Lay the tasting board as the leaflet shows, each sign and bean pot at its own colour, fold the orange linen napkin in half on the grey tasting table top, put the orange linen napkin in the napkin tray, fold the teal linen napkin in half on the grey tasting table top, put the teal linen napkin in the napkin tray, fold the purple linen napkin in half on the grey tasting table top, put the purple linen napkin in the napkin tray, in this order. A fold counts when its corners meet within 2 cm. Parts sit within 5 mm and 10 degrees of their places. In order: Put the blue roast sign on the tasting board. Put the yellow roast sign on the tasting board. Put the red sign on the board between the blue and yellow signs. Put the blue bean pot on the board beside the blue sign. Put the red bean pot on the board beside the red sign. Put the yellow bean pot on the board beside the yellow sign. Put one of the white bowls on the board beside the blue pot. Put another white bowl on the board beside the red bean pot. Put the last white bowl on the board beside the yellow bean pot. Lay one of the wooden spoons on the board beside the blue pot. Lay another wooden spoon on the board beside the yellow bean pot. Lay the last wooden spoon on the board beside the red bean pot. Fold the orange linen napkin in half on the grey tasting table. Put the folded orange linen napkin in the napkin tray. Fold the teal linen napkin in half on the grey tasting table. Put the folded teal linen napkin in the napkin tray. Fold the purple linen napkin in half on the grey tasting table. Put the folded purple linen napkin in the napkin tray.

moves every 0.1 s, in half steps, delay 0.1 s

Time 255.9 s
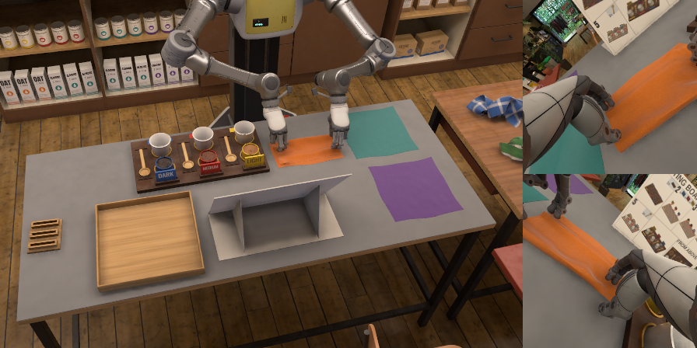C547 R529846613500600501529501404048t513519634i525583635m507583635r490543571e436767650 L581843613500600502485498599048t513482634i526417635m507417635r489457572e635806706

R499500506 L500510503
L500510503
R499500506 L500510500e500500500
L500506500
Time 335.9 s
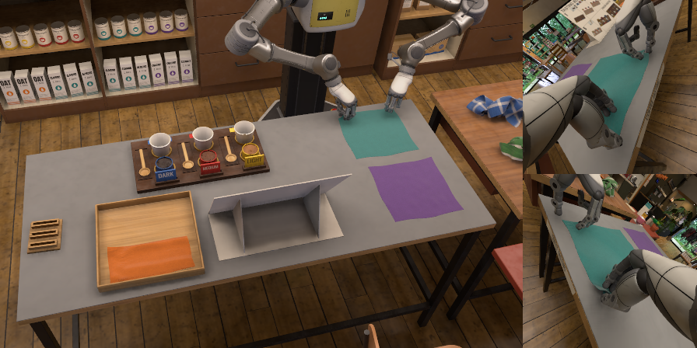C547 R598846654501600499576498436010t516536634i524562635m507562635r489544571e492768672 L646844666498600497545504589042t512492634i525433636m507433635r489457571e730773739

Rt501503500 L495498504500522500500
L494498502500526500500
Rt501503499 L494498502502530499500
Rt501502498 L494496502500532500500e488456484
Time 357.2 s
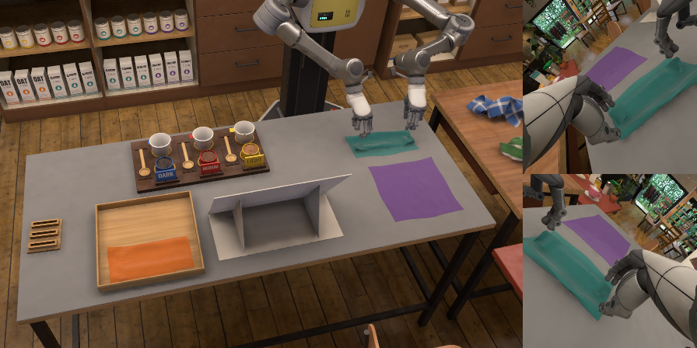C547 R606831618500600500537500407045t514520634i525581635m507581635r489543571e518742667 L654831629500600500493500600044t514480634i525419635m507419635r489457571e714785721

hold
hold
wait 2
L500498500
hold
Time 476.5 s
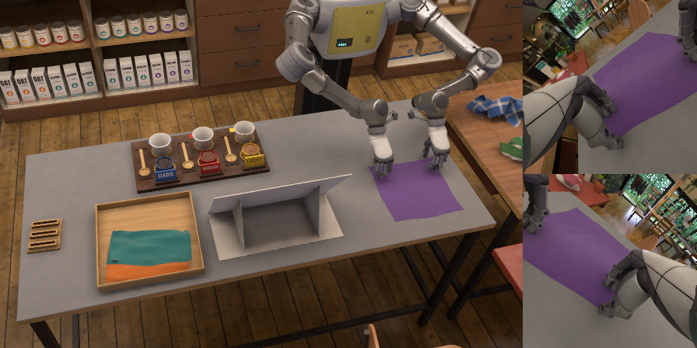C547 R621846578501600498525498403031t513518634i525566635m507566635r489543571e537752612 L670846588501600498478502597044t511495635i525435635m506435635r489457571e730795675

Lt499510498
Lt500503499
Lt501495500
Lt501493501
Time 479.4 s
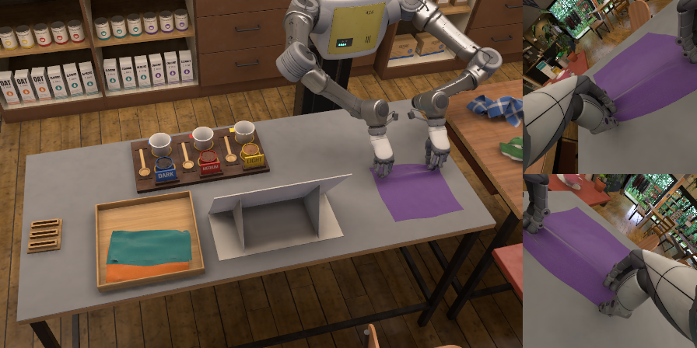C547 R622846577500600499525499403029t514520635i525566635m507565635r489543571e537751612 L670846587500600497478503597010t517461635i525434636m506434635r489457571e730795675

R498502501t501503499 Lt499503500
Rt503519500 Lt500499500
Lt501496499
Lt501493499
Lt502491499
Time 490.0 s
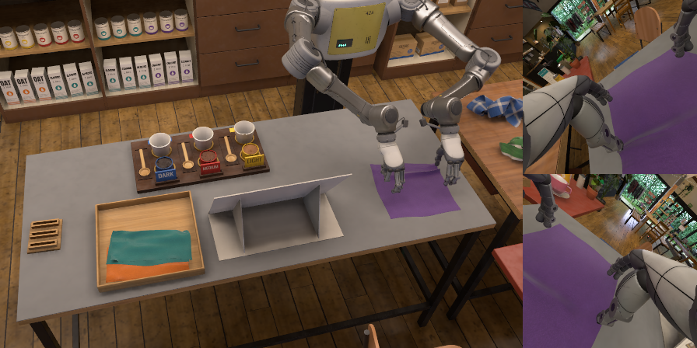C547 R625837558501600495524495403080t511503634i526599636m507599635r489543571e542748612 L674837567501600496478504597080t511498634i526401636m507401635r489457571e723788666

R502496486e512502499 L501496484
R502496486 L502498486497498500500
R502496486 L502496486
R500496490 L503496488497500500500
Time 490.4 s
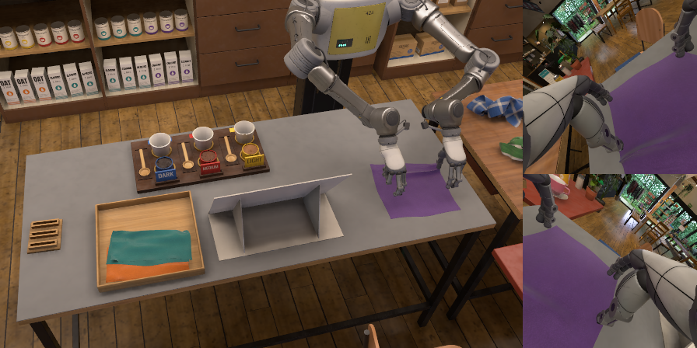C547 R626836554502600495524494403080t511503634i526599636m507599635r489543571e543747612 L675836563501600495478506597080t511498634i526401636m507401635r489457571e722788664

R499498496497500500500
L500498500
hold
hold
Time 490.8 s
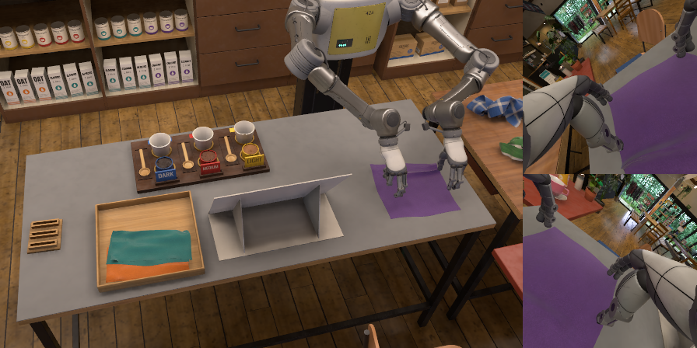C547 R626836553502600494524493403080t511503634i526599636m507599635r489543571e544748612 L675836562501600494478506597080t511498634i526401636m507401635r489457571e721788664

R498504501500502500500 L497504500500502500500
R496510501 L496510498499504498500
R494516502500504500500 L495516496499506498500
R491518502500506500500 L495520496499506498500
R494520502500506500500 L493520498500506500500
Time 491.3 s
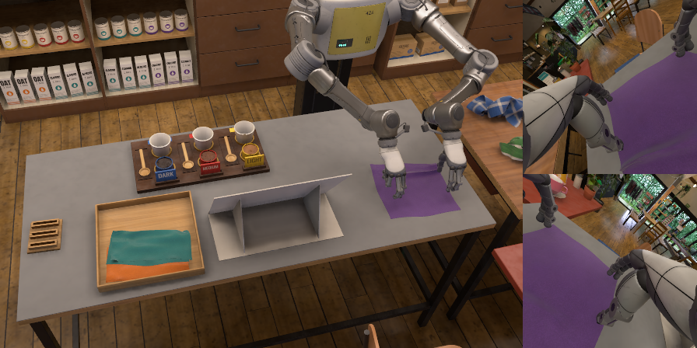C547 R626838553502600494523493403080t511503634i526599636m507599635r489543571e544750612 L675838561501600493480507598080t511498634i526401636m507401635r489457571e720789664

R494518502498506501500 L494518499500506500500
R496514501 L497516500
R496512501 L498512501e493506498
R498512501 L500510503e496502498
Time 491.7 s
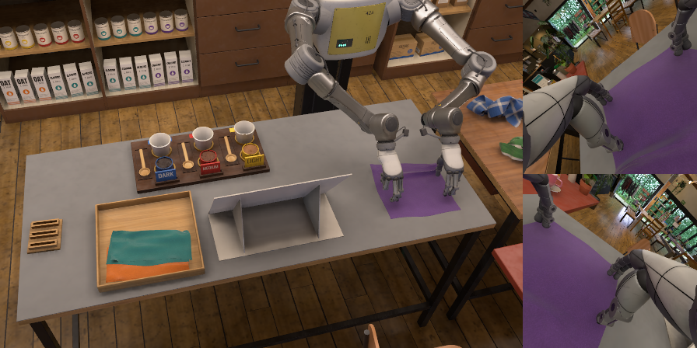C547 R625843553501600493519493402080t511503634i526599636m507599635r489543571e544753612 L674843560501600493484507599080t511498634i526401636m507401635r489457571e719792663

R500510503 L500508503
R500508503 L500508503500502500500
R500504503 L498506504
R500502503
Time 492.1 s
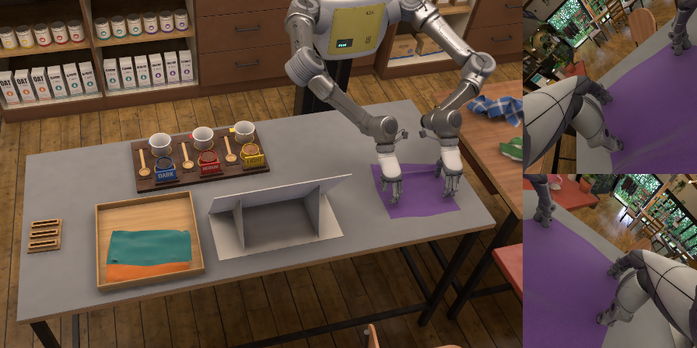C547 R624845553501600493519493402080t511503634i526599636m507599635r489543571e545755611 L674845560501600493485507599080t511498634i526401636m507401635r489457571e719792664

hold
hold
R500500500 L500500497t500500499
R500500497 L501500494
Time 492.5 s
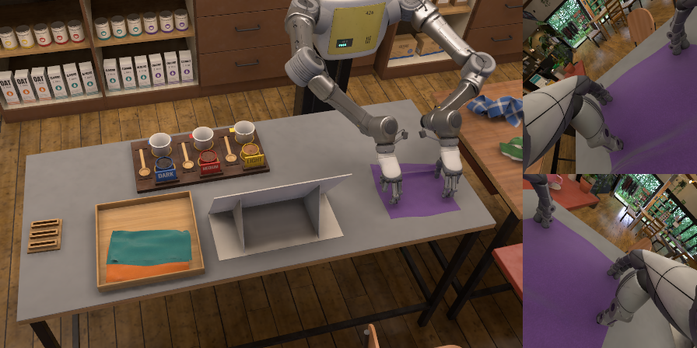C547 R624845553501600493519493402080t511503634i526599636m507599635r489543571e545755611 L674845560501600494485507599080t511497634i526401636m507401635r489457571e719792664

R501500492 L501498492
R500500490 L501498492
R500500490 L500498490
R500498490e514500499 L500498490
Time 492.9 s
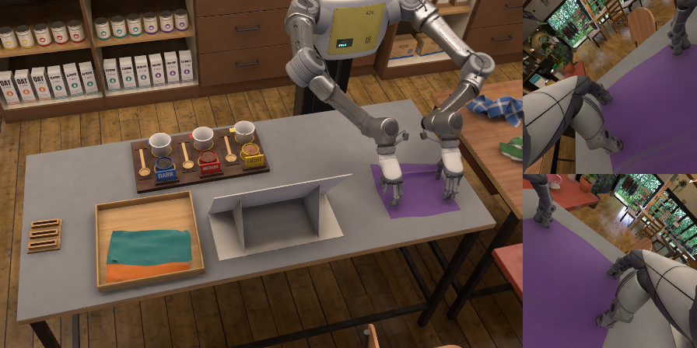C547 R625845551501600494519494402083t510500634i526599636m507599635r489543571e545755611 L674846558501600494485506599080t511498633i526401636m507401635r489457571e718792663

R502498489t501504500e514502499 L500498490
R502498489 L501498492t500500501
R500500490 L503498490
R500500490 L502498489t500498501
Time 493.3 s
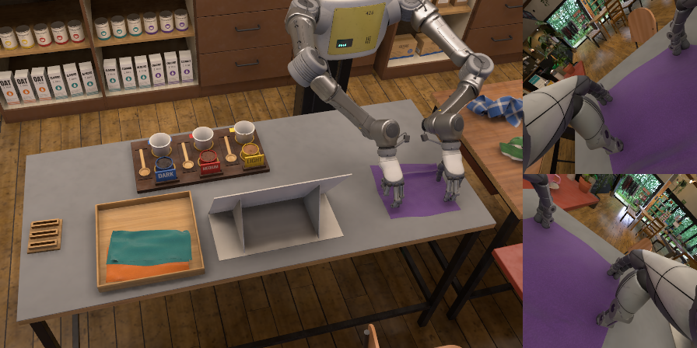C547 R625845549501600493519493402081t511502634i526599636m507599635r489543571e547755611 L674846556501600494485506599081t511499633i526401636m507401635r489457571e717792661

R502498489 L500498490
R502498489t501504500 L500498490t501497500
R503500490 L500498490
R500498490t500503501 L503498490t501497500
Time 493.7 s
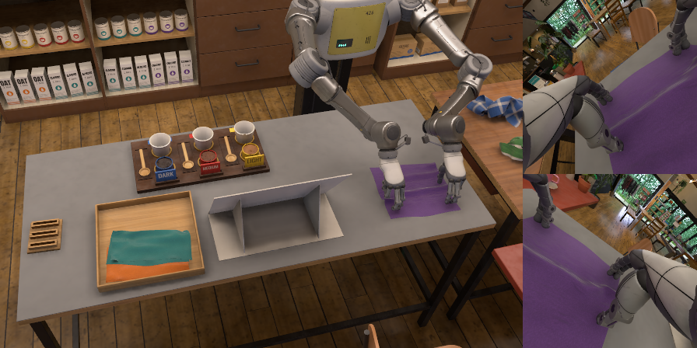C547 R626845546501600493519493402080t511503633i526599636m507599635r489543571e548756611 L675845553501600494485506599081t511498634i526401636m507401635r489457571e715792660

R500498490 L503498490t500499500
R501500492 L501498492
R501500494
L500500500
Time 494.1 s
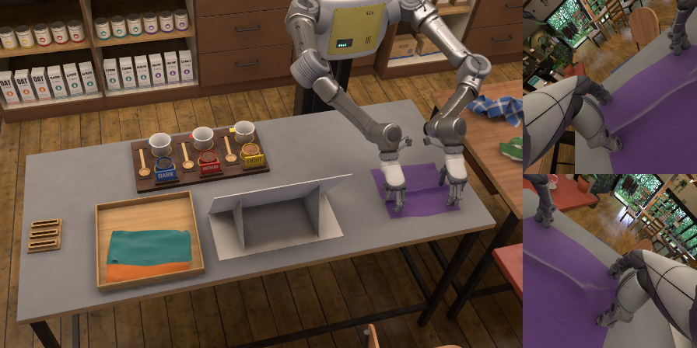C547 R626845544501600494519494402082t510501634i526599636m507599635r489543571e549756611 L675845551501600494485507599079t511497634i526401636m507401635r489457571e713791659

Rt501505500 Lt500501500
hold
Rt501505500
hold
R500500503502500499500t501505500i500498499m500496500 Lt501497500i500502500m500504500
R498502504504500499500t501508500i500494499m500493500 L498500504503500500500t501493500i500506500m500507500
R499502506t502510500i500492500m500490500 L498502507506500501500t502490500i500509500m500510500
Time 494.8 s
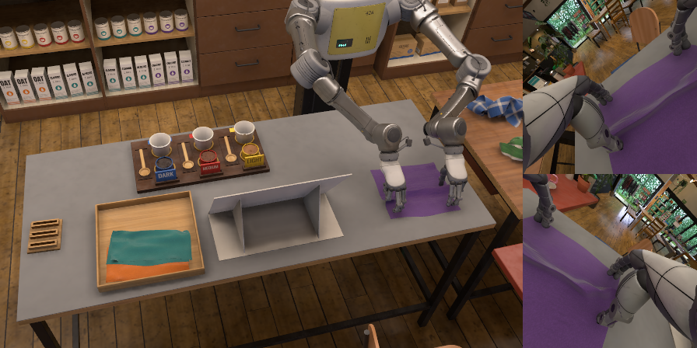C547 R626845544501600494519494402080t511503634i526599636m507599635r489543571e549756611 L675845551501600494485507599080t511497634i526401636m507401635r489457571e713791659

R498500507501500502500t502512500i500491500m500490500 L499502508t502489500i500510500m500510500
R499500508t502513500i500490500m500490500 L499500508t502488500i500510500m500510500
R499500508t502512500i500489500m500490500 L499500508t502489500i500510500m500510500
R499500508t502511500i500489500m500489500 L499500506t502489500i500511500m500511500
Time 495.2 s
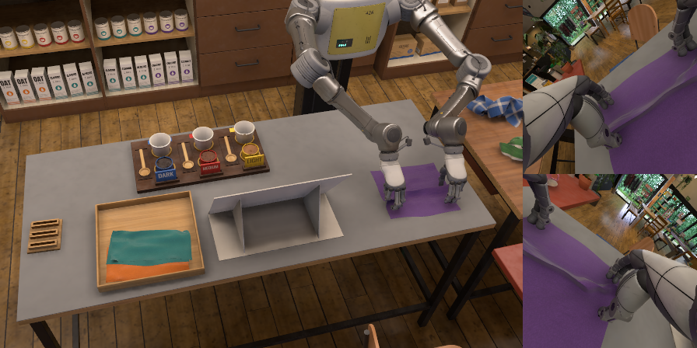C547 R626846545500600496519496402057t512513634i526587635m506585635r489543571e549756611 L675846552501600496485504599057t512488634i526414636m507415635r489457571e713791659

R498500507t502510500i500490500m500489500 L499500506t502490500i500511500m500511500
R498500507t502510500i500490500m500489500 L500500507t502490500i500511500m500511500
R498500507t502510500i500490500m500495500 L499500508497500500500t502489500i500506500m500505500
R498500507t502510500i500496500m500495500 L500500507t502489500i500506500m500505500
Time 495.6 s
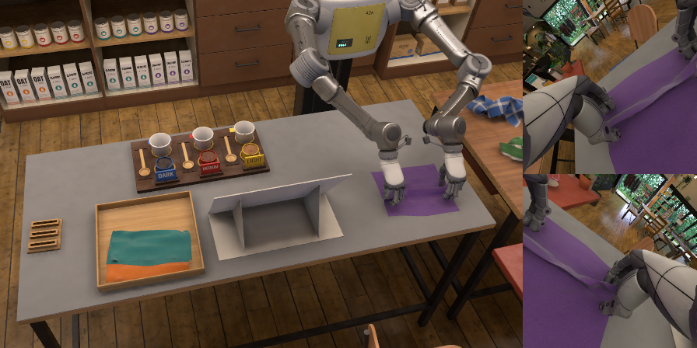C547 R625846546500600496519496402033t514523634i526573635m506571635r489543571e549756611 L675846554501600496485504599034t514479634i526428636m507429635r489457571e714791659

R498500507497500500500t500501500m500499500 L500500507t501494500i500502500m500501500
R498500507t501514496i499493498m500491497r500501498 L500500507t501490497i499508498m499507498r500500499
R499500508t503527490i498485495m500485493r500500497 L499500508t502478493i498514496m499513495r500500497
R499500508t504534486i497482494m499482492r500500497 L499500508t503472490i498516495m499516494r500500497
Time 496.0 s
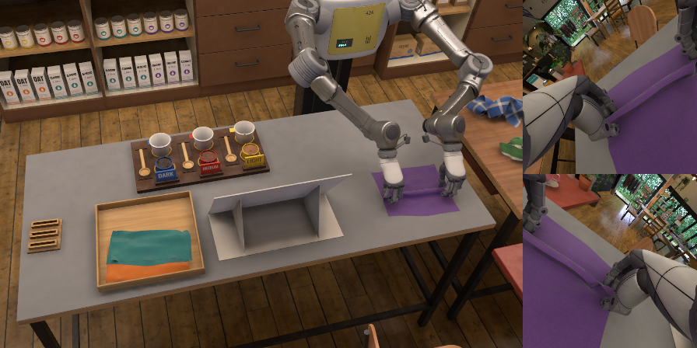C547 R625846547501600495519495402022t515529634i526568635m506567635r489543571e547756611 L675846555501600495485505599023t515472635i526433636m507433635r489457571e715792661

R497498510t501521491m499489496r500500497 L499498508t501483494i499509497m500509497r500500497
R497498510t500516494i498490497m499492498r500500497 L499496508497498500500t500490497r500500497
R497498510499500498500t500512496i499491497m500494498r500500497e504500499 L499498508t499495499i499505499m500503500r500500497
R496498508t500508498i500493498m500495499r500501497 L500500510t499498500i499503500m500502500r500499497
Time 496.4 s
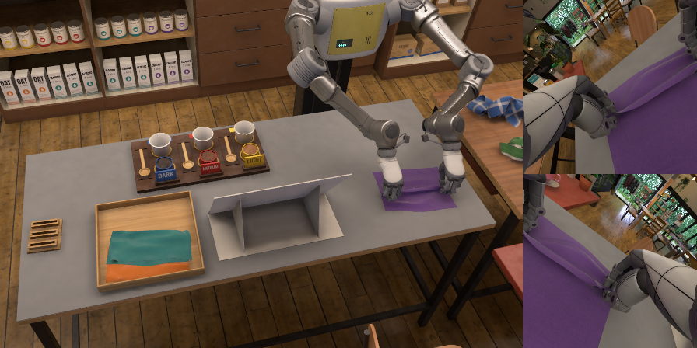C547 R625846549501600495519495402000t518543630i524560634m506557632r489544567e546756611 L675846556501600495485505599000t517458631i525442634m507443632r489457567e716792661

R496498508t499504500i500495499m500497500r500501497 L500500510t499500501m500502500r500499497
R497500510498500501500t499501501i500496500m500498500r500501497 L500500510t499502501m500501500r500499497
R499498508t499500501r500501497 L500500510497500500500t499502501i500502500m500501501r500499498
R497498510497500500500t499499500i500498500m500498500r500501499 L500500510t499503501m500500501r500499500
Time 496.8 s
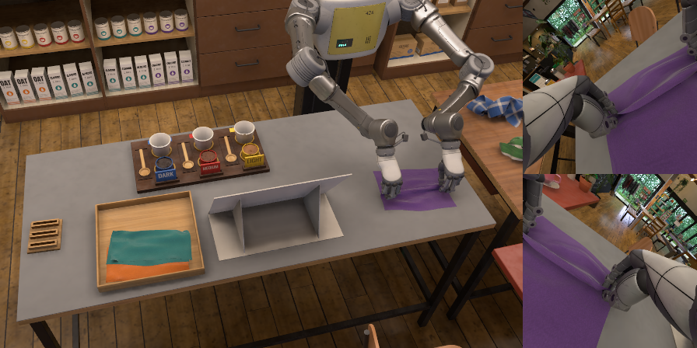C547 R624846550501600494519494402000t517542632i525559634m506556634r489545563e546755611 L674846558501600494484506599001t517460632i525443634m507443634r489455563e717793662

R497498510t499499500r500501501 L500498510t499503501i501501500r500500502
Rt499499500m500500501r500500503 Lr500501503e500496500
Rt499499501r500499503 Lr500501504
Rt499498501i500500501r500499503 Lt499502501
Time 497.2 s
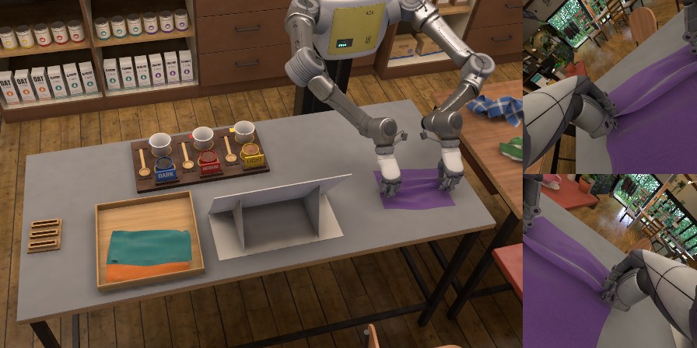C547 R624846551501600493519493402001t517539633i525557635m506556634r489546563e545755611 L675846559501600493484507598002t517462633i525444635m507443635r489455564e719793664

Rr500499503 Lr500500503
Rt500499500r500499503
Rm501499500r500499503
Rt500503499i500497499m500498499 Lt500497499i499502500m500502500
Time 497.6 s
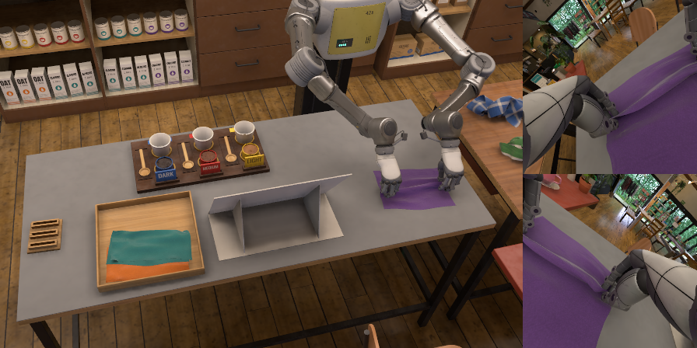C547 R624846551501600493519493402001t517539634i525557636m506556635r489544567e545755611 L675846559501600493484507599003t516463634i526444635m507443635r489456568e719793663

R500498503t500507498i499495498m500496498r500501499 Lt500493498i499504499m500504499r500500498
Rt501509497i499495498m499495498r500500497 Lt501490497i499505499m499505498r500500497
Rt501509497r500500497 Lt500491498
Rt501509497r500500497 L500496503t500491497m499504498r500499497
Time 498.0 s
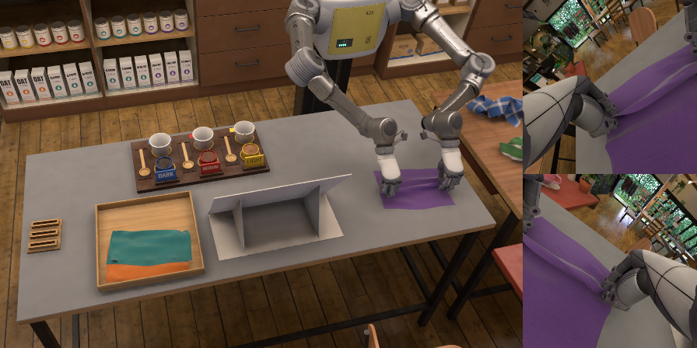C547 R624846551501600493519493402000t517540633i525556635m507555634r489544567e545755611 L675846559501600493484507599000t517461633i525446635m507445634r489456566e719793663

Rt501509497m500496498r500501497 Lt501491497i499505498m500505498r500499497
Rt501509497r500501497 Lt501491497r500499497
Rt501509497r500501497 Lt501491497r500499497
Rt501509497 Lt501491497
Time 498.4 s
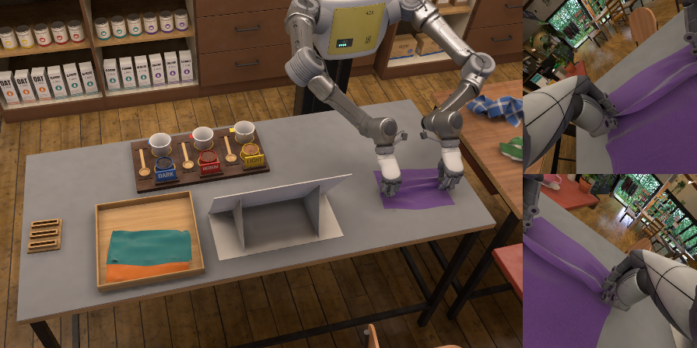C547 R624846551501600493519493402000t517540633i525556635m506554634r489545563e545755611 L675846559501600493484507599000t517461633i525446635m507445635r489455563e719792663

Rt501509497r500501498 Lt501491497
Rt501509497r500501499 Lt501491497
Rt501509497 Lt501491497
Rt501509497 Lt501491497
Rt501509497 Lt501490497
Rt501509497 Lt501490497
Rt501509497 Lt501490497
Rt501509497 Lt501491497
R500496503t501511497i499494498m500495498 Lt501488497i498505498m499506498
R500494503t501512497 L500494503t501488496i498506498m499506497
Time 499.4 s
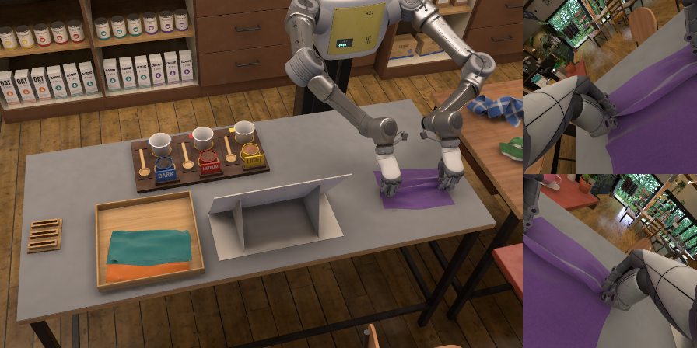C547 R624846551501600493519493402000t517540633i525556635m507554634r489546560e545755611 L675846559501600493484507599000t517461633i525446635m507446635r489454561e719792663

R498490501t501512496m499494497 L500490503t501487496
R497486502t501513496i498493498 L498486501t501487496m500506497
R498482504t501513496m499493497 L498482501t501487496
R500482503t501513496i498493497 L500480503t501487496i498507497
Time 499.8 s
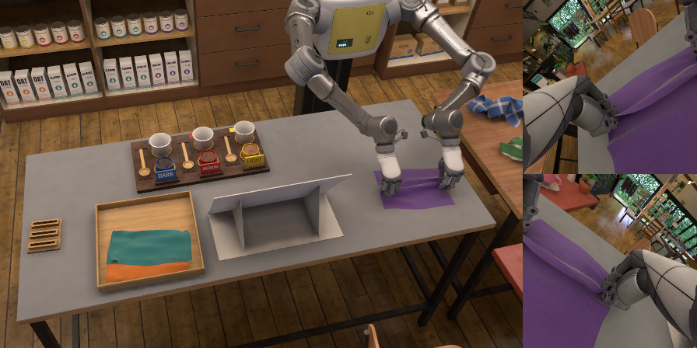C547 R624844551501600493519493402000t517540634i526556636m506554635r489546560e544754611 L674844559501600493484507599000t517461634i525446635m506446635r489454561e719792663

R498480501t501513496i498493497 L500480503t501487496
R498480501t501514495 L501480502t501487496
R498484501t501514495 L501482502t501487496
R498490501t501514495 Lt501487496
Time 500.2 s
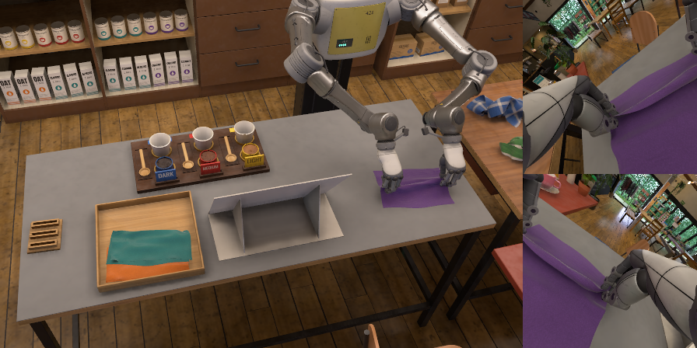C547 R624840551501600493519493402000t517540634i526556635m506554635r489546560e544751612 L675840559501600493484507599000t517461634i525446635m507446635r489454561e720790663

Rt501513495 Lt501487496
R500498503t501513496 Lt501487496
Rt501513496 Lt501487496m499507497
Rt501513496 Lt501487496
Rt501513496 Lt501487496
Rt501513495 Lt501486496
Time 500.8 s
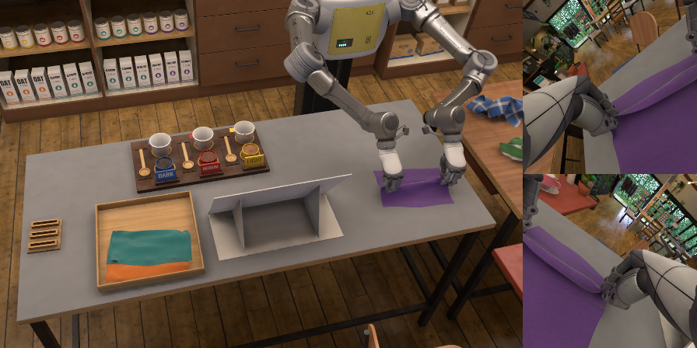C547 R624839551501600493519493402000t517541634i526555635m506553635r489546560e543751612 L675840559501600493484507599000t517461634i525446635m506446635r489454561e720789663

Rt501513495i498492497 Lt501486496
Rt501513495 Lt501486495
Rt501513496m500493497 Lt501486495i499508497m500507496
Rt501513496 Lt501486495
Rt501513496 Lt501486495
Rt501514495 Lt501486495
Rt501514495 Lt501486495
Rt501514495 Lt501486495
Rt501514495 Lt501486495
Rt501514495 Lt501486495
Rt501514495 Lt501486496
Rt501514495 Lt501486496
Rt501514495 Lt501486496
Rt501514495 Lt501486495
Rt501514495 Lt501486495
Rt501514495 Lt501486495
Rt501514495 Lt501486495
Rt501514495 Lt501486495
Rt501514495 Lt501486495
Rt501514495 Lt501486495
Rt501514495 Lt501486495
Rt501514495 Lt501486495
Rt501514495 Lt501486496
Rt501514495 Lt501486496
Rt501514495 Lt501486495
Rt501514495 Lt501486495
Rt501514495 Lt501486495
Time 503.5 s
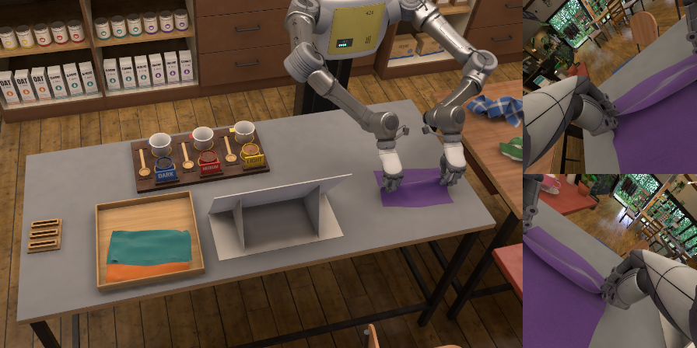C547 R624839551501600493519493402000t517541634i525554635m507553635r489546560e544751612 L675840559501600493484507599000t517461634i526447635m506446635r489454561e720789663

Rt501514495 Lt501486495
Rt501514495 Lt501487496
Rt501514495 Lt501487496
Rt501514495 Lt501487496
Rt501514495 Lt501487496
Rt501514495 Lt501487496
Rt501514495 Lt501487496
Rt501514495 Lt501487496
Rt501514495 Lt501487495
Rt501514495 Lt501487495
Rt501514495 Lt501487495
Rt501514495 Lt501487496
Rt501514495 Lt501487496
Rt501514495 Lt501487496
Rt501514495 Lt501487495
Rt501514495 Lt501487495
Rt501514495 Lt501487495
Rt501514495 Lt501487496
Rt501514495 Lt501487496m500506497
Rt501514495 Lt501487496
Rt501514495 Lt501487496
Rt501514495 Lt501487496
Rt501514495 Lt501487496
Rt501514495 Lt501487496
Rt501514495 Lt501487496
Rt501514495 Lt501487495
Rt501514495 Lt501487495i497508497
Rt501514495 Lt501487495
Rt501514495 Lt501487496m499507497
Rt501514495 Lt501487496
